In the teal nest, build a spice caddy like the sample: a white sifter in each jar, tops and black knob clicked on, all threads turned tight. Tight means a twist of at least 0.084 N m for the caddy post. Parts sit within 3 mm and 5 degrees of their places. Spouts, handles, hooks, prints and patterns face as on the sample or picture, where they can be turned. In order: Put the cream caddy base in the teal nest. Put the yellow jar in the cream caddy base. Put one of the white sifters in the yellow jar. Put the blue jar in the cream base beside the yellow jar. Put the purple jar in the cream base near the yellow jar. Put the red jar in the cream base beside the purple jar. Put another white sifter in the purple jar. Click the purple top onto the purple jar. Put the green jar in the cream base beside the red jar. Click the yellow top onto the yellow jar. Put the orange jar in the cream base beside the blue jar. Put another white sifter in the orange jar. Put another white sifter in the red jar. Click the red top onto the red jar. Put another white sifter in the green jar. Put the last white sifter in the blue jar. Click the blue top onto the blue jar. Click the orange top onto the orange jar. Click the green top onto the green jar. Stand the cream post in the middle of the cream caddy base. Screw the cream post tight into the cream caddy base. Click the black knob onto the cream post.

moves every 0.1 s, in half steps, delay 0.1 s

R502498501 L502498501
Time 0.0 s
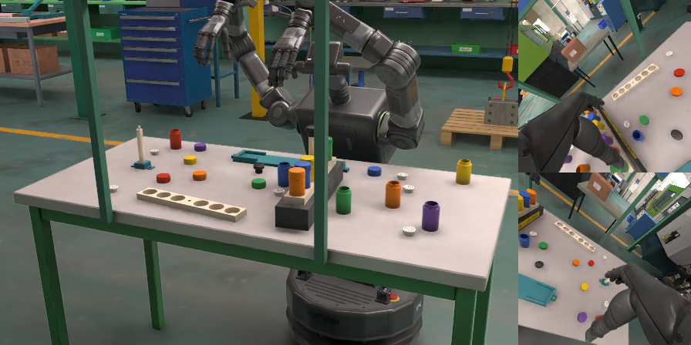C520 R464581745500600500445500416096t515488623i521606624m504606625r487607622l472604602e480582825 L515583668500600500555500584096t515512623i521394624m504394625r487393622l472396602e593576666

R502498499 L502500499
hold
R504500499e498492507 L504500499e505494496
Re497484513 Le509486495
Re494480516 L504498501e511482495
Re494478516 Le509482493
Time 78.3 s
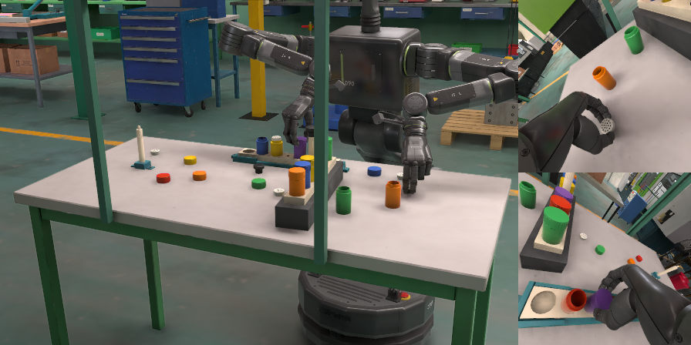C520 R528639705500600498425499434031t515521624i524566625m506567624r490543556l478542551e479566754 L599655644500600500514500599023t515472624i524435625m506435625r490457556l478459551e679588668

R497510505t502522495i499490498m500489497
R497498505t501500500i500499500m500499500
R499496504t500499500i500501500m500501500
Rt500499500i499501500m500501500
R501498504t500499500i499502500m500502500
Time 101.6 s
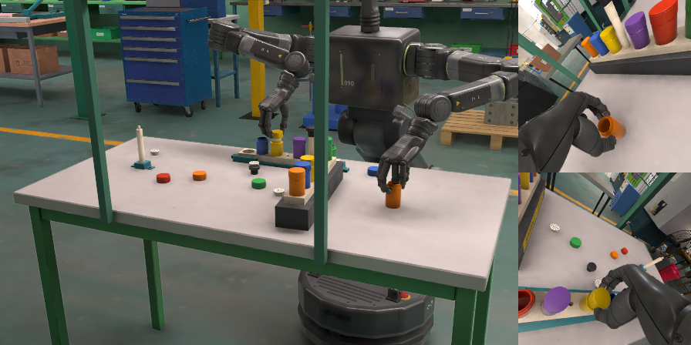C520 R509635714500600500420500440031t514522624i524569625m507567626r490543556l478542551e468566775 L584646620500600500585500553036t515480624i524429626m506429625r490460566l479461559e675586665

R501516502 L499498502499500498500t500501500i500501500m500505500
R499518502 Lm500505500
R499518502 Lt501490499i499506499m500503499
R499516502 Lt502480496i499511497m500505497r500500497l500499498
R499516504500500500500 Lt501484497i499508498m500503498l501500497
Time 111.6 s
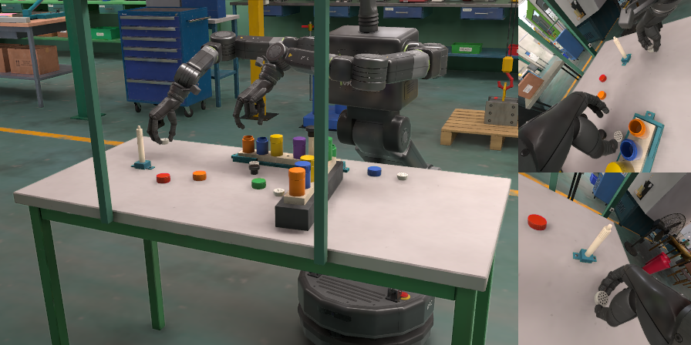C520 R419644740500600499414500449024t515527624i523566625m506566626r490543556l478541551e465582827 L491625711500600500586500552052t515487625i524420626m506420626r490459565l479460559e577582679

R595462477500506500500t501517496i499492498 L531508404500482500500r500500501e542506463
R599466476500506500500t501519495i499491497m500490496 L530516400500482500500
R601468476500506500500 L530518400500482500500
R603472475499506498500e491482476 L529522398500480500500
R603474475499506498500e492478465 L530524400500480500500
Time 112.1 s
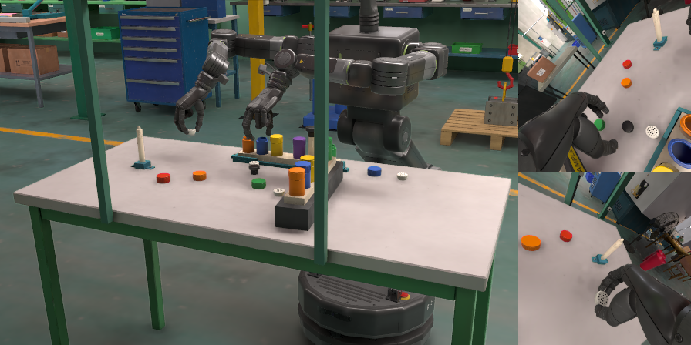C520 R443635734499600500411499454023t515527624i524565625m506565625r490543556l478541551e465579826 L498628686500600500576500565052t515487625i524420626m506420626r490459566l478460559e588584669

R601476476502506499500e489476455 L530526402500482500500
R603478475502506499500e490476443 L530526402498482501500
R601482474502506499500e490472436 L529530404498482501500
R599488476499506498500 L528536409500482500500
R592496478500504500500 L524538416500484500500
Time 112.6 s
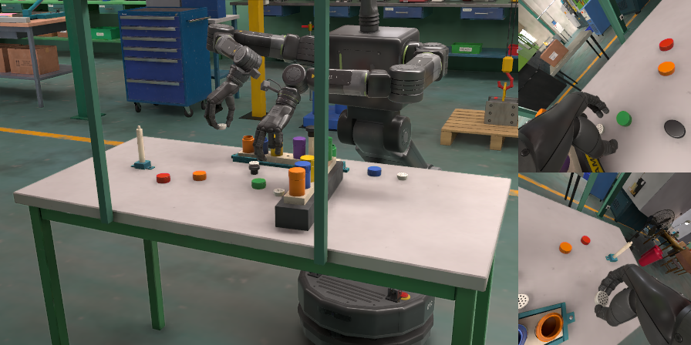C520 R469631728500600500409500459023t515527624i524565625m506565625r490543556l478541551e463573814 L505636661500600500564500576052t515487625i524420626m506420626r490459566l478460559e599588663

R582506481500504500500 L523542427500486500500
R566510483500504500500 L519538443498488501500e513516496
R551512488 L516534454498490501500e510512497
R535510492501502498500 L510524470
R524508495 L508518483500496500500
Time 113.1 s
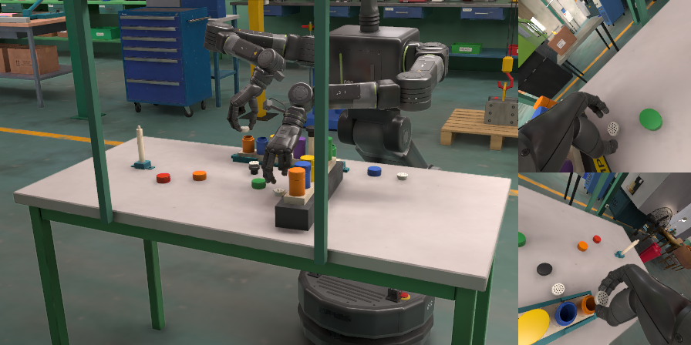C520 R486633724500600500407499462023t515527624i524565625m506565625r490543556l478541551e463570797 L510646645500600500556500583052t515487625i524420626m506420626r490459566l478460559e603593661

R512504499 L504508493
hold
Rt502519495
hold
hold
hold
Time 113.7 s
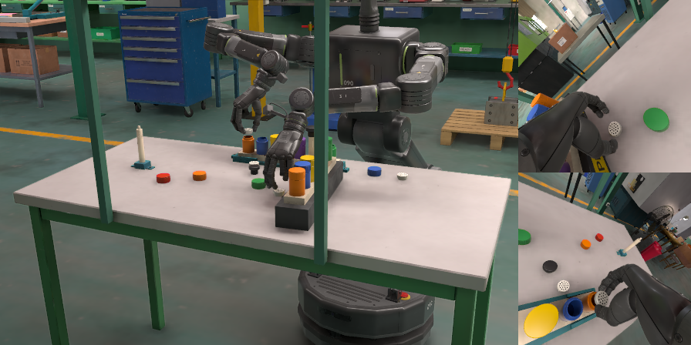C520 R488634724501600500407501463023t515527624i524565625m506565625r490543556l478541551e463570794 L510648644500600500555500584052t515487625i524420626m506420626r490459566l478460559e604594661

R502500499t502518495i499492498 L501510502t500497500i500504500m500503500
R502502499t502521494i499491497m500489496 L501522504t500495500i500506500m500506500
R502506499t502522493i498490497 L503530503t500495500i500506500
R502508499499500502500 L502528501t500495500i500507500m500506500
R502510499 L502522499t500496500i500507500m500506500
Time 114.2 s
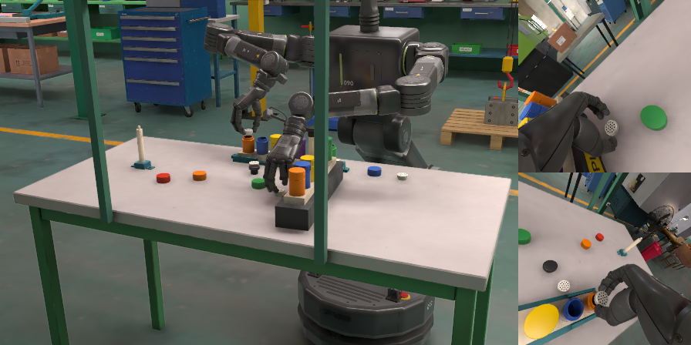C520 R488635723501600500407501463023t515527624i524565625m507565625r490543556l478541551e463571794 L510652644501600500555500584043t515483625i524425626m506425626r490459566l478460559e603596662

R502510499i499490497e502496493 L502512499t500495500i500508500m500506500
R502510499e501496496 Lt500495500i500508500m500506500
R502510501e501500496 L502498501501500502500t500495500i500508500m500506500
R502514501e500512494 Lt500494499i500508499m500506499
R502516501t503525492i498488496m499487495 Lt500499500i499502499m500503500
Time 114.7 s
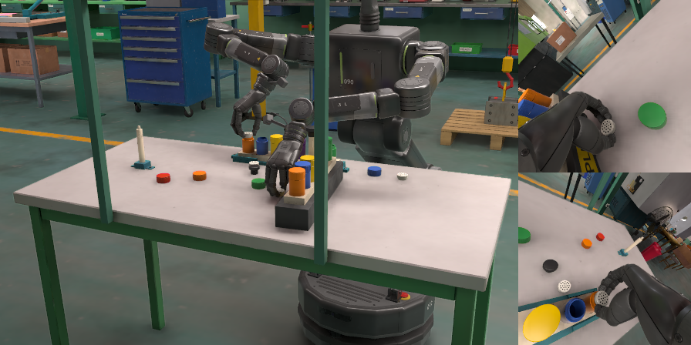C520 R488637723499600499407499463023t515527624i524565625m507565625r490543556l478541551e463570793 L510655644500600500555500584027t515477625i524436626m506434626r490459566l478460559e603598662

R502522501t503528491i498487496m499486495 Lt501487497i498508497m500505498r500500499l501500499
R502524501t504531488i498486495m499485494 Lt502474492i497513495m500510495r500500497l501500498
R502522501i498487496 Lt504466487i497517493m499514493l501500497
Rt504531488 Lt504467488i497517494r500500497
Lt504469489r500500497l501500498
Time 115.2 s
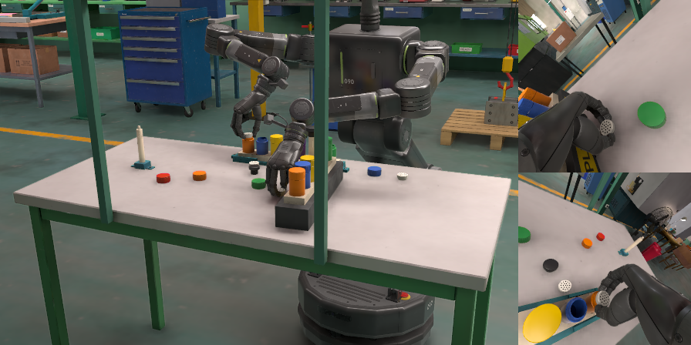C520 R488638723499600499407499463022t514527624i524564624m505565624r490543556l478541551e463572792 L510656644500600500555500584023t515475624i524438626m506437625r490460564l479460557e603598663

Lr500500497l500500498
Lr500500497l500500498
R502516501
Lr500499497l500499498
L499498498
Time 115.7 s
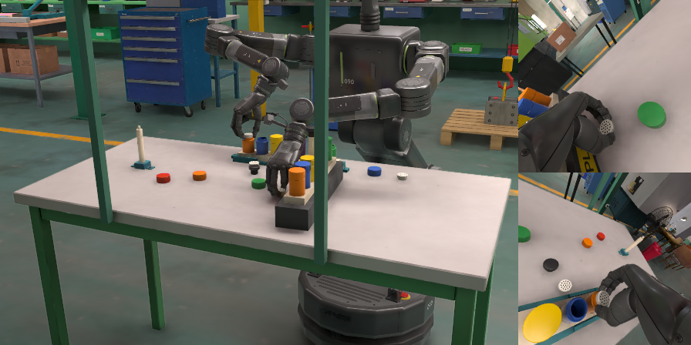C520 R488639723499600499407499463022t514527624i523564624m505565624r490543556l478541551e463572792 L510656644500600500555500584022t515474624i524438626m505437625r490460559l479460554e603598662

hold
Lr500499498l500499498
hold
hold
R502518501t505537485i498484495m500482493 Lt503469489r499498499
R502520501t505538483m500482492
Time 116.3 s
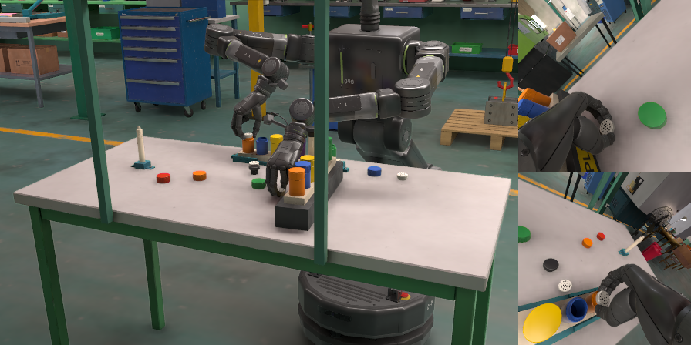C520 R488639723499600499407499463022t514527624i523564624m505565624r490543556l478541551e463572792 L510656644500600500555500584022t515474624i524438626m505437625r490458556l478459551e603598662

R502522501i498484494
R502524501m500481492 L500500500
R502524501
R502524501
hold
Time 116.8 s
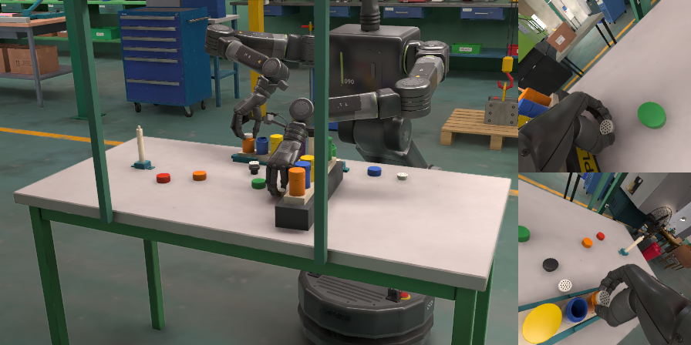C520 R487639723498600499407498463022t514527624i524563624m505564624r490543556l478541551e463572792 L510656644500600500555500584022t515474624i524438626m505437625r490457556l478458551e603598663

hold
R502510501t502521494i498492498m500490497
R502496501t500499500i500499500m500499500
R502494501i500501500m500501500
Rt500499500i500501500m500502500
Rt500499500i500502500m500502500
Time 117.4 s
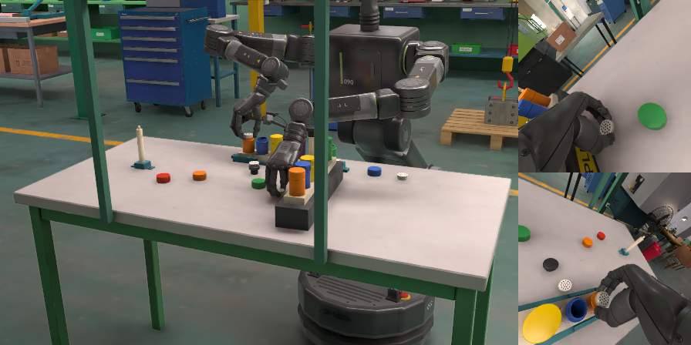C520 R487639723500600500407499463026t514524625i524565624m505566624r490543556l478541551e463572792 L510656644500600500555500584022t515474624i524438626m505437625r490457556l478458551e603598662

R504494501t500498500i500503500m500502500
R502490501t501492499i500510500m500509500r500498504l500499502
R502484501t501494500i500509501r500499503l501498505
R502478501i499505501m501505501r500498507l500499504
R502474501
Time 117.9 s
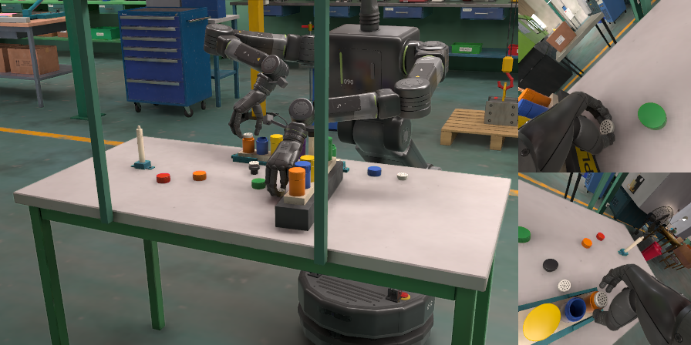C520 R488637723500600500407500463042t515518624i524575625m506575625r490542559l478540555e463571793 L510656644500600500555500584022t515474624i524438626m505437625r490457556l478458551e603598662

R502476499t500501500r500500503l500500502
R502482499t500501500i500501500r500500502
Ri500501500m500501500r500500502l501500502
hold
Rr500500502l501500502
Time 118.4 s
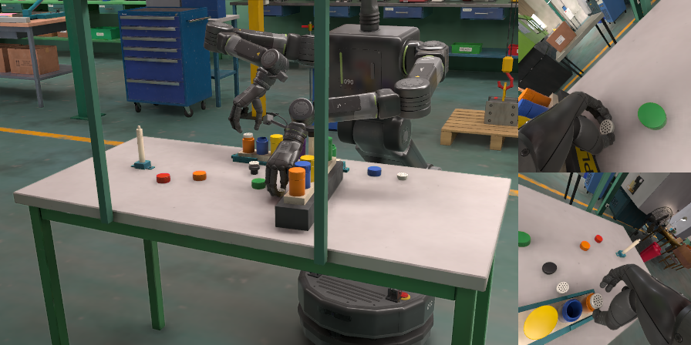C520 R488633723500600500407500463042t515518624i524575625m506576626r490541565l478540558e463570794 L510656644500600500555500584022t515474624i524438626m505437625r490457556l478458551e603598662

hold
hold
Rl500499501
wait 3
Rt500506500i500494500m500494500
R502500501t500511500i500489500m500488500
Rt500512500i500488500m500487500
Rt500502500i500497500m500498500
Rt500506498i500497499m500497498r500500499l501500499
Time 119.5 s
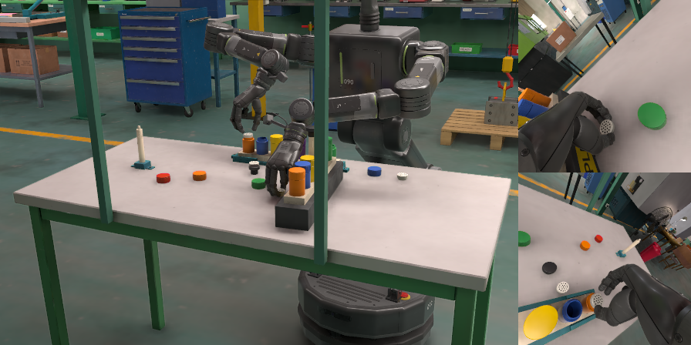C520 R488633723500600500407500463023t515528625i524566626m506565626r490541566l478539560e463570794 L510656644500600500555500584022t515474624i524438626m505437625r490457556l478458551e603598662

Rt500501500i500497500m500496500
Rt500503500i500496500
Rt500502500
Rt500504499i500498499m500498499
Rt501510497i499495498m500495497r500500498l500501498
Rt500499500i500501500m500500499r500500501l500500501
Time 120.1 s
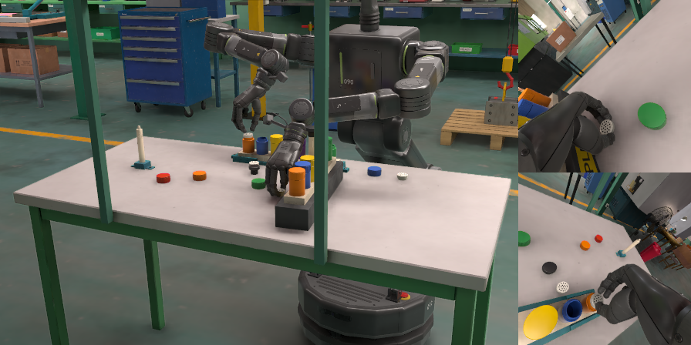C520 R488633723500600500407500463013t515532624i524561625m506560626r490540566l479539559e463570794 L510656644500600500555500584022t515474624i524438626m505437625r490457556l478458551e603598662

Rt500503499i500499500m500498499r500500499l500501500
Rt501508498i499496499m499496499r500500497l500501498
Rt501513496i499493498m499494498r500500497l501500497
Rr500500497l501500498
Rt499490504i501505502m501506503r500500502l500500502
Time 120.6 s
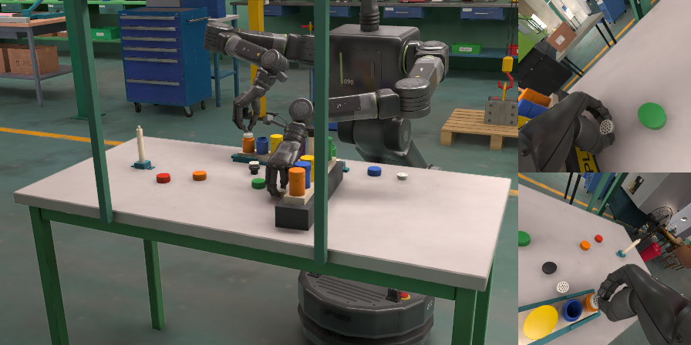C520 R488633723500600500407500463000t516543621i522555623m506554623r490540563l479540557e463570794 L510656644500600500555500584022t515474624i524438626m505437625r490457556l478458551e603598662

R502500499m501507503r500500502l500500502
Rt499490503r500500502
Rr500500502l500500501
R502498501 Lt502469488i497518493
R502500501l500500501
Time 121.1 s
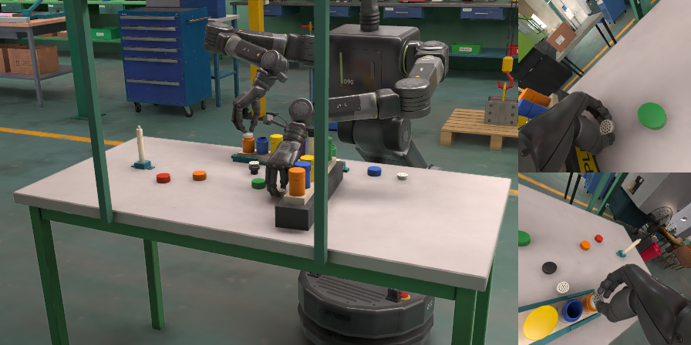C520 R487633723500600500407500463011t515534624i523560625m506560625r490540565l479540558e463570794 L510656644500600500555500584022t515474624i524438626m505437625r490457556l478458551e603598662

R502506501
R504510501e499498496
R504510501
R502510501
R502514501
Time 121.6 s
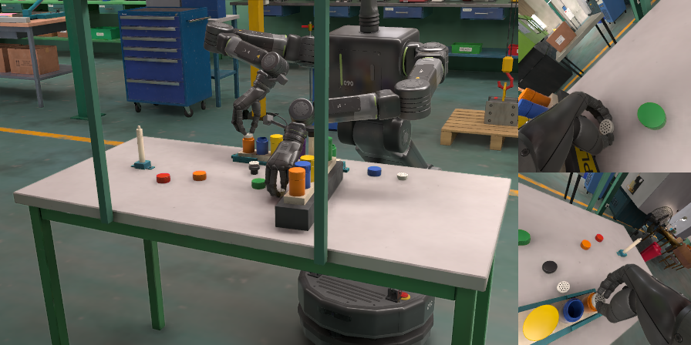C520 R488635723499600499407499463011t515533624i523560625m506559625r490540566l478540559e463570793 L510656644500600500555500584022t513474624i524439626m505436625r490457556l478458551e603599662

R502518501m500502501
R502522501 Lt505469489
R501526504
R501530504t502500501m500504503
R499534504m500505503
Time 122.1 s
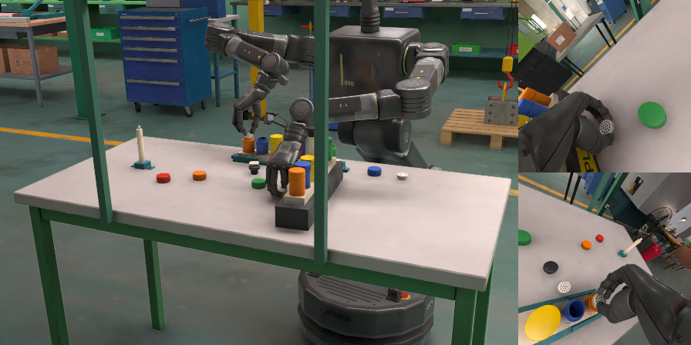C520 R488635723499600499407499463011t514533624i523560625m506558623r490540566l478540559e463570793 L510656644500600500555500584022t513474624i524439626m505436625r490457556l478458551e603599662

R499540504m500505504
R498500499500500500500t503499501m500505504
Rt504499501m501506504 L498502499
Rt503498501
Rt500499500
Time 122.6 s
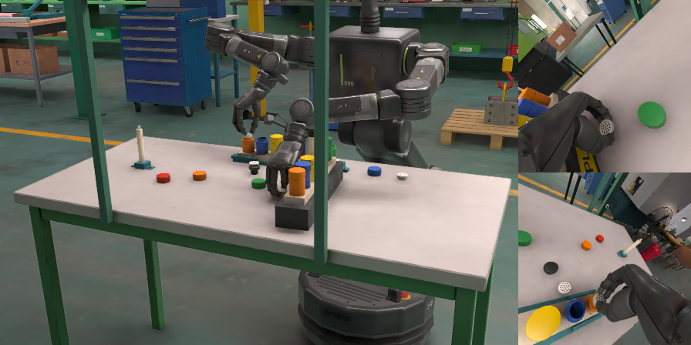C520 R487635722499600499407499463012t516533625i524560625m506559625r490540566l478540559e463571793 L510656644500600500555500584022t514474624i524439626m505436625r490457556l478458551e603599662

Rt500501500m501506503
Rt499501499
hold
Rt499498499i500503500m500508502 Lt505471490m501513495
R502498501t500492500i500508500m500515502 Lt505474491i497516494m501512495
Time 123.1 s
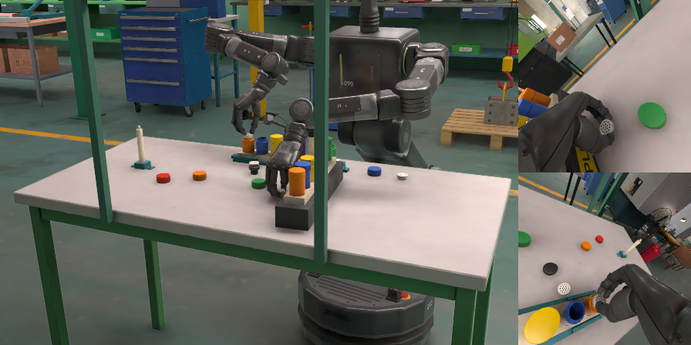C520 R487635722499600498407498463012t515533624i524560625m507560625r490540566l478540559e463571793 L510656644500600500555500584022t514474624i524439626m505436625r490457556l478458551e603599662

R502494501t500487500i500513500m500522501 Lt504475492i497515495m500511496
Rt500484500i500516500m499526499 Lt503477493i497514495m500510496
Rt500486500i500514500m499515498 Lt503478493m500509496
R502496501502500499500m500502499 Lt503479494i497513496
R502494501m500494500 L502498501m499509497
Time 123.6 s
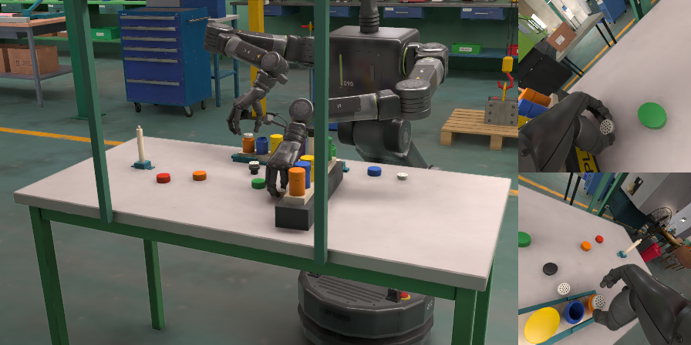C520 R487634722499600499407499463048t515518624i524576626m506586626r490540566l478540559e463570793 L510656644500600500555500584023t515475624i525438626m506436625r490457556l478458551e603599662

R500490500 L503492503m499508497
R495486497m500497500 L504484507t503480494
R487480491 L508472512
R479476483499498498500 L515462523
R465476472499496498500e502490506 L523454537t503480495e507490494
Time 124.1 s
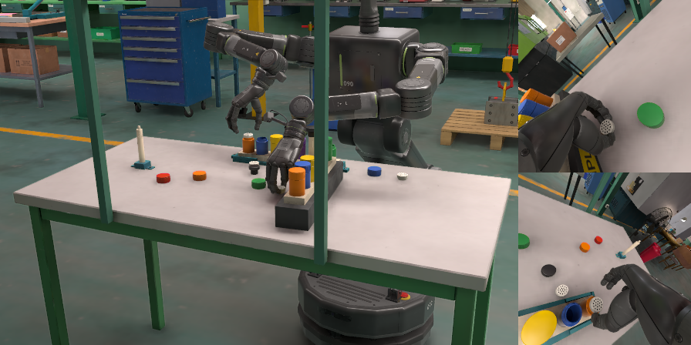C520 R486632722499600500407499463055t515512624i524582625m506582625r490540566l478540559e463569794 L510654645500600500555500584023t515475624i524438626m506436625r490457556l478458551e604597661

R450480462500496500500e502492501 L531450550e518474491
R437488453501494502500e501498496 L537448564e520468490
R427496446500494500500e499506490 L542450575e518470491
R417506440500494500500e499510482 L547456584e515480494
R414514437500494500500e501512473 L548462590e509484495
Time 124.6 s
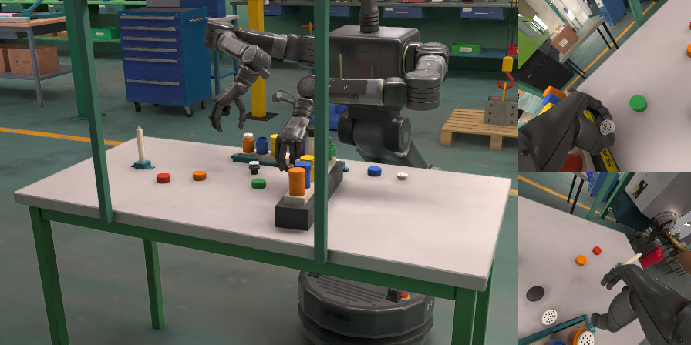C520 R472628711500600500409500459055t515512624i524582625m506582625r490540566l478540559e463568794 L518641659499600500555501584023t515475624i524438626m506436625r490457556l478458551e609591659

R412518438501492502500e501514466 L551464594e502484499
R414522439499492502500e502518462 L551470594e496486501
R412524438498492501500e504520455 L551476594e490488503
R414530439498494501500e506524448 L548484590
R419536440499494502500e509528443 L543492579
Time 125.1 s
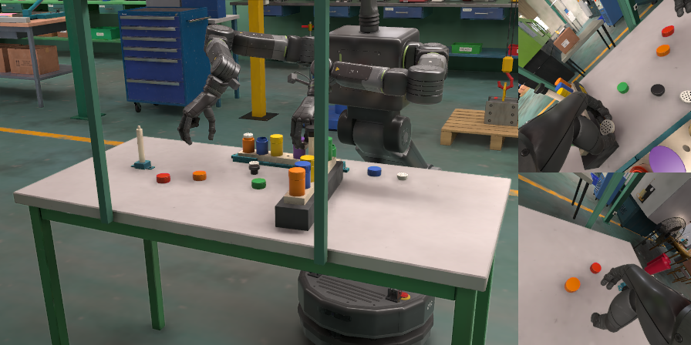C520 R449633695501600501412501453055t515512624i524582625m506582625r490540566l478540559e464572785 L530633682499600500555501584023t515475624i524438626m506436625r490457556l478458551e610588659

R423538443499494502500 L536500569e476488509
R431542449499494502500 L530506554e479474508
R442540456498496501500 L524508539e485466506
R455538467498496501500 L515508525e489472505
R470532475 L508506514e493482504
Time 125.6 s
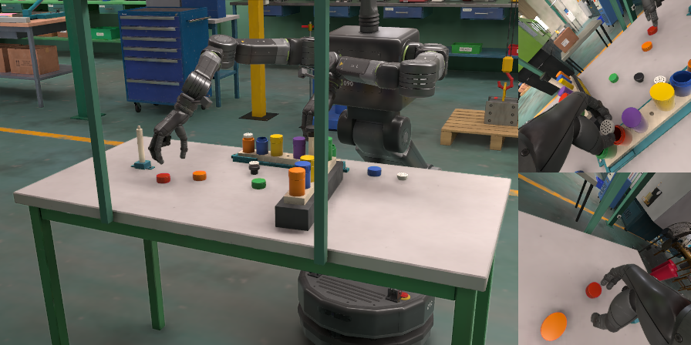C520 R430644681501600501414501449055t515512624i524582625m506582625r490540566l478540559e467580771 L538633698499600500555501584023t515475624i524438626m506436625r490457556l478458551e605583660

R484522486499498502500 L506502507e497490503
R493514491
hold
L502498499
hold
